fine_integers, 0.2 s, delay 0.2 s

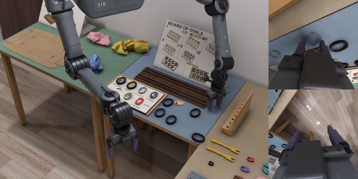R 537 -183 247, 0 0 -100, 0 -100 0, 94. L 281 473 31, -1 0 -100, -6 -100 0, 48. Base. Camera 1437 -554 1361, -70 33 -63, 43 90 0
53660,-18259,24672,-31413,-3,-2,9400,28093,47301,3128,-31361,884,155,4784,0,0,0

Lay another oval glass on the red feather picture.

53655,-18303,24685,-31416,0,-2,9400,28104,47178,1252,-31354,891,144,4784,2,-2,0
